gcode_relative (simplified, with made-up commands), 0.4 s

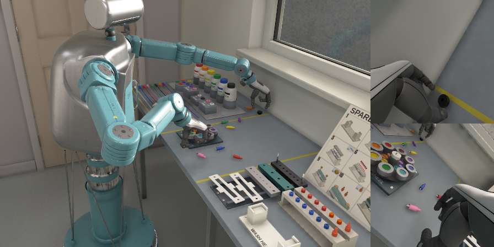R 409 -201 73, 0 0 -100, 91 42 0, 28, tips 17 17 106, 16 76 107, 6 44 74. L 744 251 42, 0 0 -100, -100 4 0, 28, tips 15 -17 125, 15 -76 126, 6 -43 74. Base. Camera 362 -1306 725, 1 89 -45, 100 0 1

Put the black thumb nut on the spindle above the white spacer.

T1 G91 G1 X0.0 Y0.0 Z0.0 A0.0 B0.0 C0.0 S27.6
T2 G91 G1 X0.0 Y-1.0 Z-21.3 A0.0 B0.0 C0.0 S16.1
T2 M100 (thumb) 0.1 -6.2 0.1
T2 M100 (index) 0.1 6.7 0.0
